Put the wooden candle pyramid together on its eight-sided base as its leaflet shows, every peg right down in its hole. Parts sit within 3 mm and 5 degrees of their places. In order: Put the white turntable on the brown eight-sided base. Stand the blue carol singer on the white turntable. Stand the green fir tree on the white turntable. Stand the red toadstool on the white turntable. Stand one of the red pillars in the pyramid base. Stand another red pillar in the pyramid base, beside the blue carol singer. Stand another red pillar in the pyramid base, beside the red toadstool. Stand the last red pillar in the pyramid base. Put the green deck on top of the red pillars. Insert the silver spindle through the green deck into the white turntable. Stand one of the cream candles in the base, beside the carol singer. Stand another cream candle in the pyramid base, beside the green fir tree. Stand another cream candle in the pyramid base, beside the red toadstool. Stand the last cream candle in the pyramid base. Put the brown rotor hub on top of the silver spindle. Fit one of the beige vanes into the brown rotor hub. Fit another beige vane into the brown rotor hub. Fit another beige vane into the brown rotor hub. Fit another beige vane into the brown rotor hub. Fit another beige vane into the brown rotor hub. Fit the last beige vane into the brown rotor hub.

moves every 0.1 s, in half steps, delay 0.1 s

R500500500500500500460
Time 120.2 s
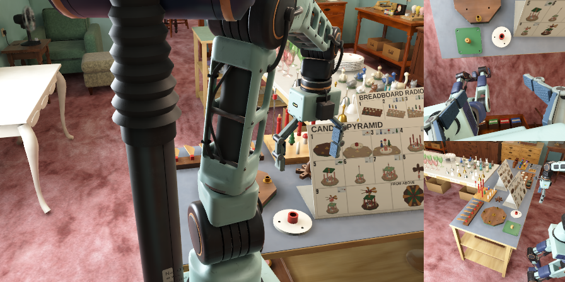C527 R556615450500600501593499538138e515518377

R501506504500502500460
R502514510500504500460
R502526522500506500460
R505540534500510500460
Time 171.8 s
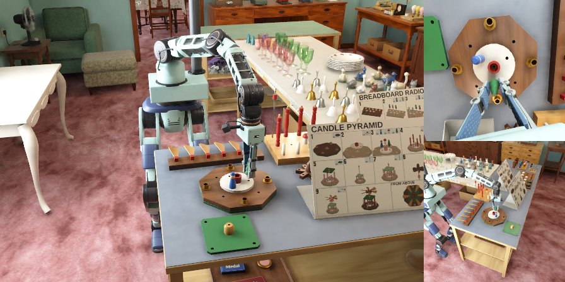C527 R531677544500600500465500594026e507588626

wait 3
R500504500
R500508500
R500510500
R500510500
R500512500
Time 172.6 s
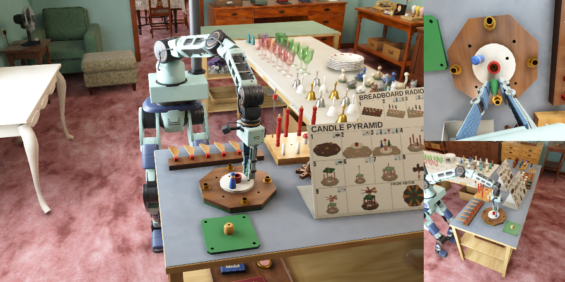C527 R531678544500600500465500594026e508588626

R500512500
R500510500
R501510502
hold
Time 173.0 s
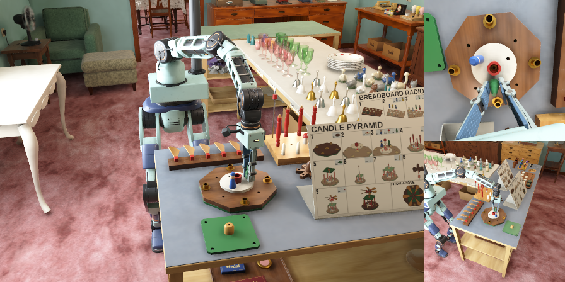C527 R531681544500600500465500594026e508590626

hold
hold
hold
R500502500500500500516
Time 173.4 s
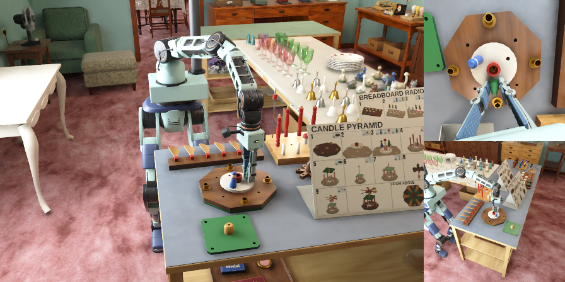C527 R531681544500600500465500594026e508590626

hold
hold
hold
hold
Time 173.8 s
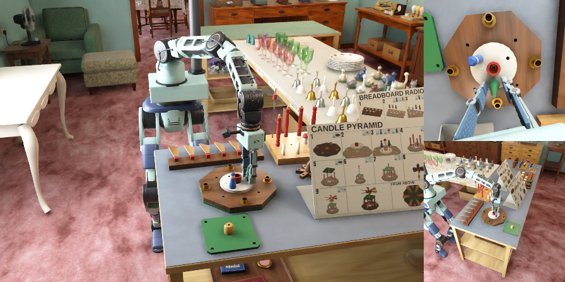C527 R531682544500600500465500594042e508590626

hold
R499490498
R499472498
R500448500e502480505
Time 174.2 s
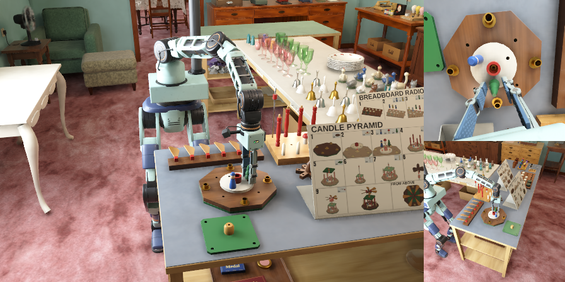C527 R531681544500600500465500594042e508590626

R501426502
R516426511500496500500
R547446532500488500500
R575474552501480502500
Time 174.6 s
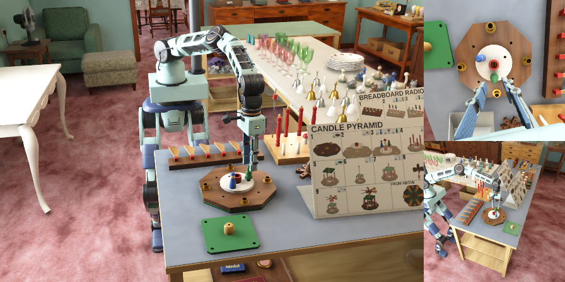C527 R532667545500600500464501593042e508583628

R587490558501476502500
R584496557500472500500
R585496559502468499500
R584498561502468499500
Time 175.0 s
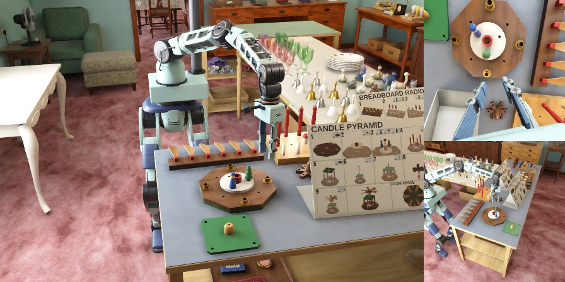C527 R547663555500600500451500587042e515580637

R579500566500466500500e533502540
R575498570500464500500e534500546
R572498575500464500500
R566500576500464500500
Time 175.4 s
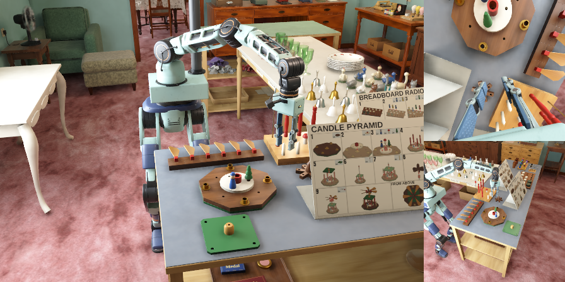C527 R568663572500600500428500569042e521580645

R561500580502462499500
R558500586502464499500
R553500590500466500500
R551500591500468500500
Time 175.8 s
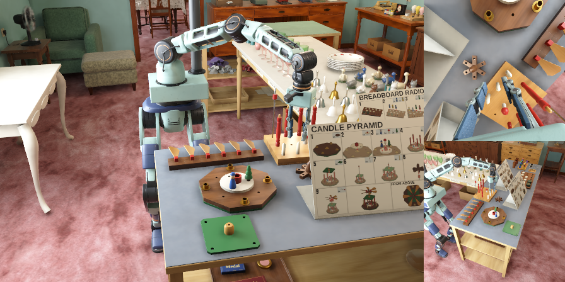C527 R581663589500600500411500546042e527577656

R548504590500470500500
R544510585502474499500
R538516575500480500500
R529524557500486500500
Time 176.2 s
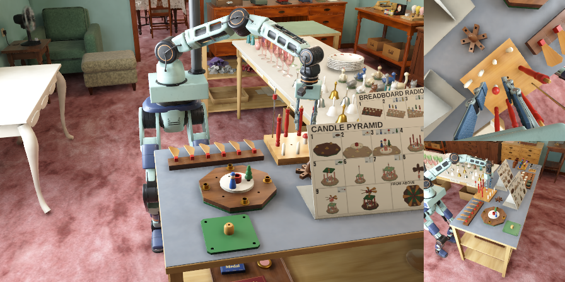C527 R592664609500600500403500525042e530574668

R518528536500492500500
R507524516502496499500
R502514505
hold
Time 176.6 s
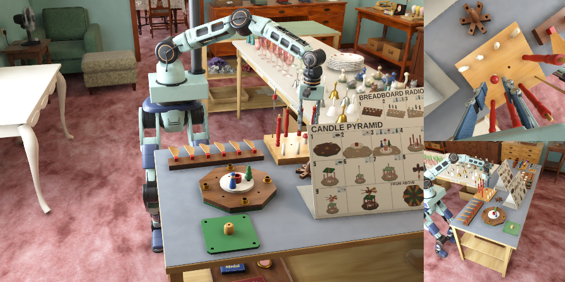C527 R597669618500600500402500518042e532576672

R502502499500500500500
R500500500e504506505
R500500500
hold
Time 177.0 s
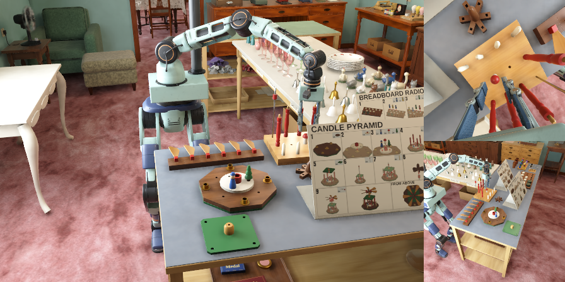C527 R597670618500600500402500517042e532576673

hold
R498510501
R496522502
R498532501
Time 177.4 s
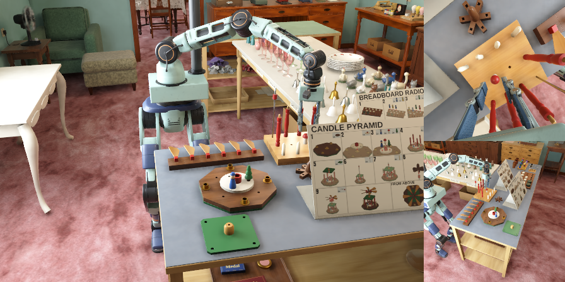C527 R597670618500600500402500518042e532577673

R500536500
R500528500
R500516500
R500506500
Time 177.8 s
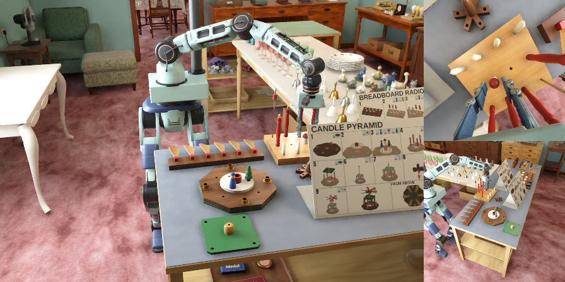C527 R596677618500600500402500517042e533580672

hold
R500500500500500500475
hold
hold
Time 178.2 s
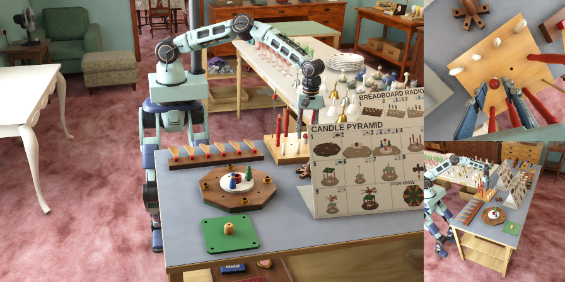C527 R596678618500600500402500517042e534580672

hold
hold
hold
hold
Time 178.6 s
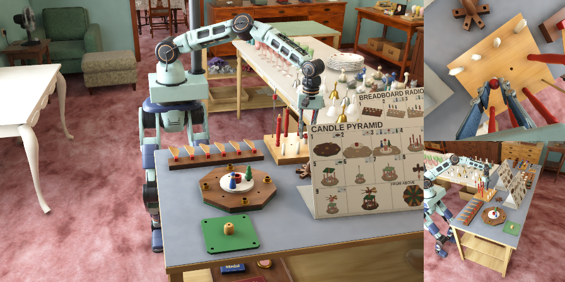C527 R596678618500600500402500517026e534580672

R500496500
R500488500
R500480500
R500474500
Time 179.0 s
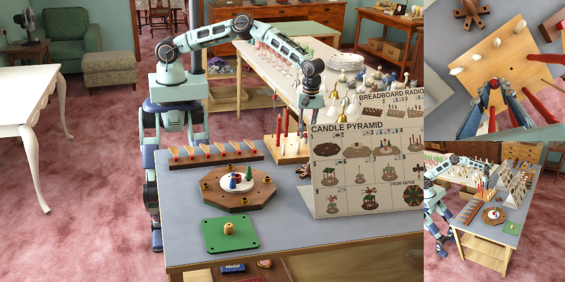C527 R596677618500600500402500517026e533580673

R499464498
R498452495500498500500
R490436487500496500500
R480422474500494500500
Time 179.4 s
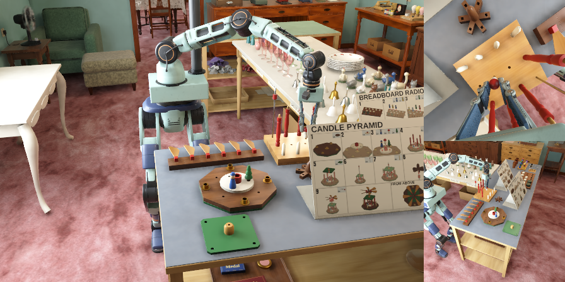C527 R596669618500600500401500517026e532575673

R464430453500490500500
R449448433500488500500
R439474422503484501500e480488461
R438496418501482502500e483498457
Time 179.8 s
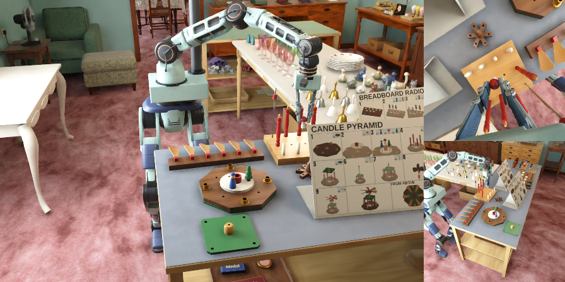C527 R588655608501600499401501510026e527567668

R436512419501480502500e481502452
R432516421500478500500
R427520423500478500500
R425520424497478499500
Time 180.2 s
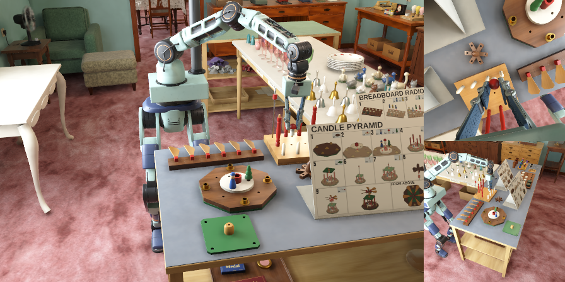C527 R574656590500600501400500495026e522567658

R421520430498478501500
R419518435500476500500
R417518440500476500500
R412518445500478500500e472496466
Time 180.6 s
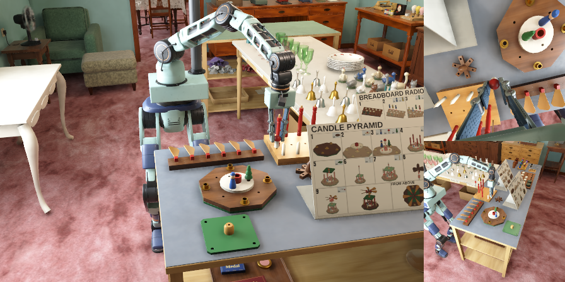C527 R557660574500600500403500477026e516566648

R407518447498480501500
R406520450498480501500
R406520454500480500500
R408522455500482500500
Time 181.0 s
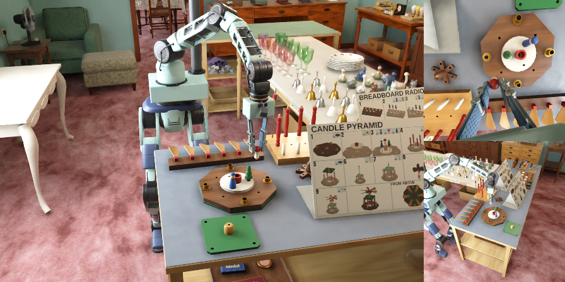C527 R537664562500600500408500461026e509565640

R417522460500486500500
R431524467500490500500
R453522477498494501500e487510481
R472520486e497512488
